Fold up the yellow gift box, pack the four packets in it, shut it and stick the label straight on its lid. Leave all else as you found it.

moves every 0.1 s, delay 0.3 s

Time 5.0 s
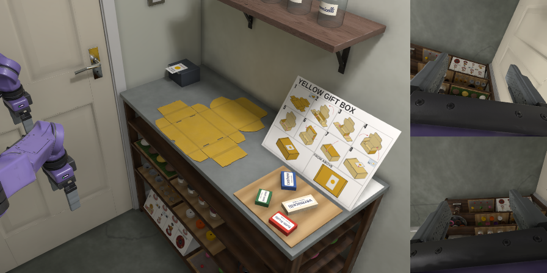C539 R404709440500600500430500572094e405624361 L351703511500600500430500572094e281607535

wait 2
L503500502501499498500
L507501505503498496500
L513501508505496493500
L519500511506495490500
L525499513508494486500
L531497514508493482500e503493493
L536494513508493478500e503491491
L540490510506493475500e504491490
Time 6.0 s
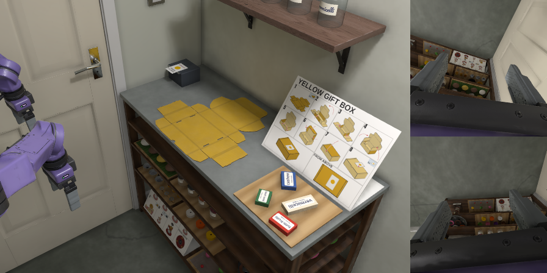C539 R404709440500600500430500572094e405624361 L354703513506600505428501569094e282606535

L543487506503494473500e504490490
L545482500500496471500e503490489
L546477494496499470500e502489488
L545470486492503470500e500488488
L542462480488508471500e496486487
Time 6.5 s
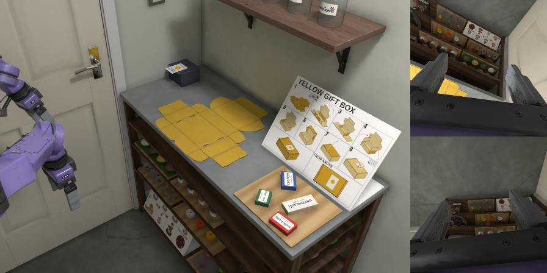C539 R404709440500600500430500572094e405624361 L369700518534593516424517562094e283603531

L535453474486513473500e491484488
L525448470484518478500e486483488
L511448466483522485500e482483489
L495455466484525494500e479485490
L478466470487525503500e478485490
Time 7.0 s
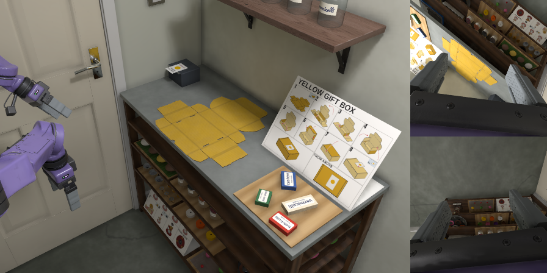C539 R404709440500600500430500572094e405624361 L387688513569572504441553561094e283598526

L464479479491523512500e478486489
L452489490496520520500e479487489
L444498502501515527500e480488488
L439503515506510531500e481489488
L438505528511505532500e482490488
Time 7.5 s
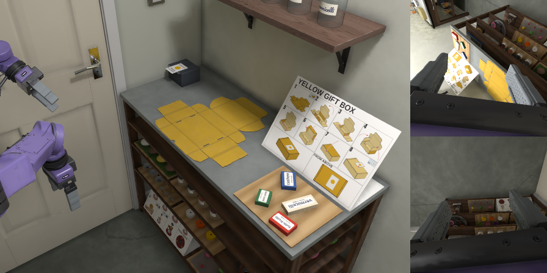C539 R404709440500600500430500572094e405624361 L385671500570563468466570563094e275591521

L439504538515500532500e483491489
L442502544518496530500e485492490
L446498547519493528500e487494491
L452495546519492524500e489495491
L459492542518492520500e491496492
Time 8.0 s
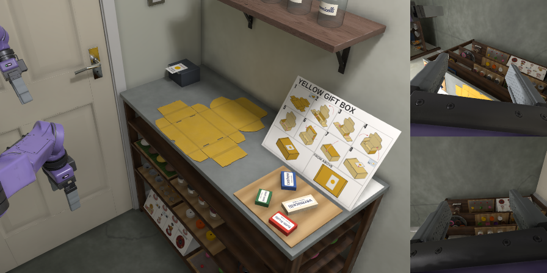C539 R404709440500600500430500572094e405624361 L361671506535587466452548573094e267587517

L467492536516492515500e493496494
L476492528513494511500e495497495
L484494520509495508500e497498497
L491496511
hold
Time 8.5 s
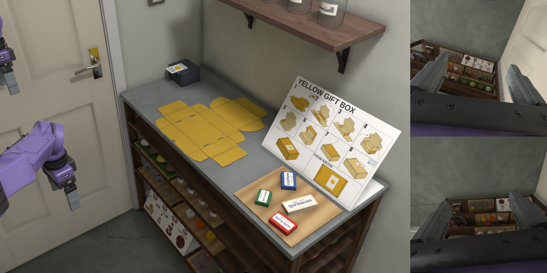C539 R404709440500600500430500572094e405624361 L342669523507599492434511574094e261585513

hold
hold
hold
R500498500 L500500500
R501494502499500500500
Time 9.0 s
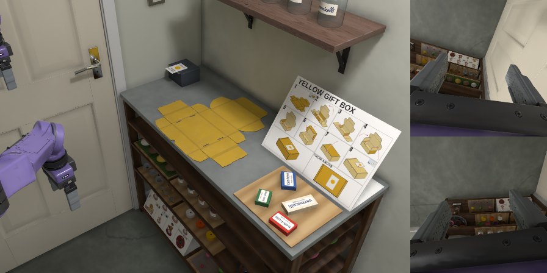C539 R404709440500600500430500572094e405624361 L338668528500600500430500572094e260584513

R503487505498500500500e497483511
R505478510497500500500e494470520
R505468516496500501500e489459527
R504458523496500501500e483451533
R500450530e475446538
R495444536e467444541
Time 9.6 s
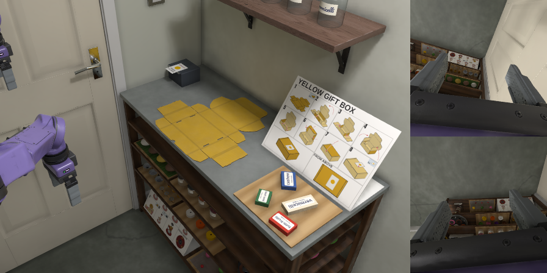C539 R405704441500600498430502572094e405619364 L338668528500600500430500572094e261584513

R489443540e460446542
R483445543502500500500e456451540
R478450543503500500500e454459537
R477457539504500500500e457467531
R479467533504500500500e464477524
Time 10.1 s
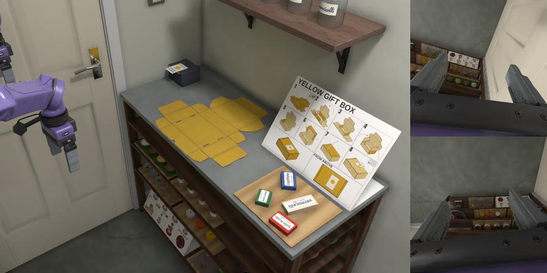C539 R404684454499600495430503572094e394598379 L338668528500600500430500572094e261584513

R484477524e474485517
R491487514502500500500e485492509
R496494506
hold
hold
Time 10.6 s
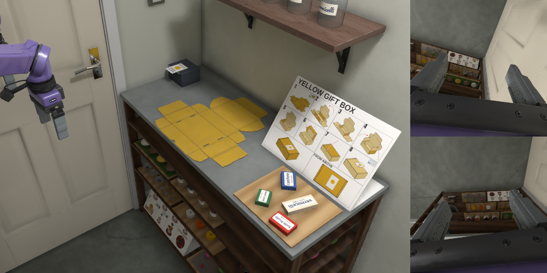C539 R396669468500600499430501572094e378585392 L338668528500600500430500572094e261584513

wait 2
R500503500 L500502500
R500509499e500509499 L500509500e500508499
R500518499e500518499 L500518500e500518499
R500527500e500526500 L500527500e500526500
R500533500e500528501 L500533500e501529501
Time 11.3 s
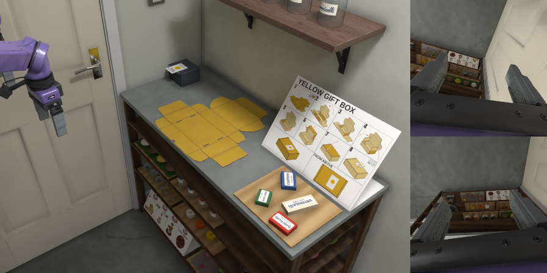C539 R395668469500600500430500572094e377584393 L338668528500600500430500572094e261584513

R500533500e500528501 L500533500e501529501
R500531500e500528500 L500531500e500528500
R500528500e500528500 L500528500e500528500
R500527500e500528500 L500527500e499528500
R500523500e499527498 L500523500e498527499
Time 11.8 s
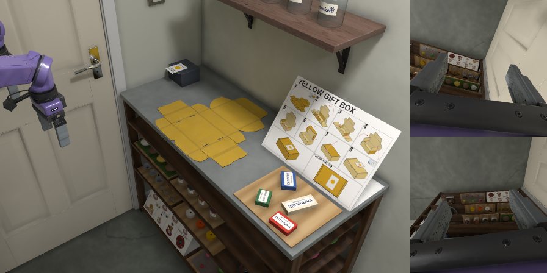C539 R395678469500600500430500572094e377593393 L338678528500600499430500572094e261594513

R500516500e499522498 L500516500e497522498
Le498513499
hold
hold
hold
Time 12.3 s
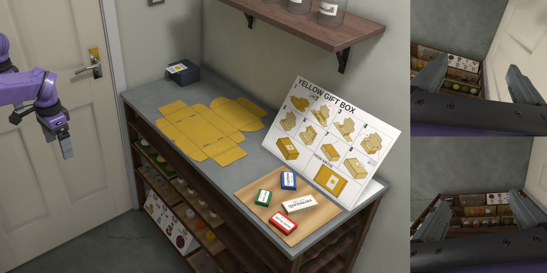C539 R395689469500600500430500572094e377604393 L338689528500600500430500572094e261605513

hold
B501500498
B508500488
L500500500 B520500471
L503501501 B531499453
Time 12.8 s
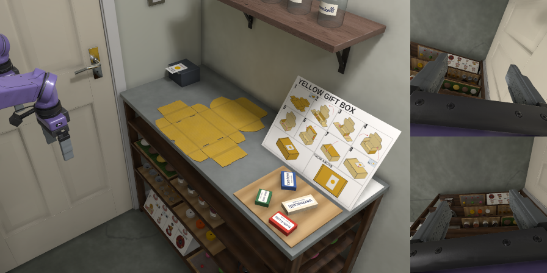C539 R395689469500600500430500572094e376606393 L338689528500600500430500572094e261606513

L506502502 B539498441
R505503500 B542498438
B539498444
B531499454
B519499470
